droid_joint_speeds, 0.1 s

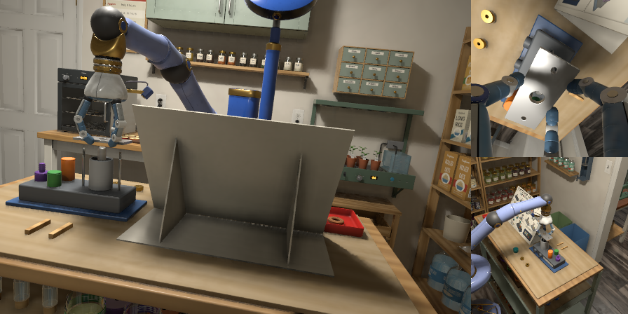R joints 8 40 29 49 -18 94 -9, 617 45 182, 0 0 -100, 92 38 0, 55, tips 0 -44 147, 26 19 145, -24 19 145. Torso joints 499. Base. Camera 1144 658 313, -87 -45 -18, -47 88 11

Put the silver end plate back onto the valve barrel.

[0.00, 0.00, 0.00, 0.00, 0.00, 0.00, 0.00, 0.72, 0.000, 0.000, 0.000, 0.000, 0.000, 0.000, 0.000, 0.000, 0.000, 0.000, 0.000, 0.000, 0.00]
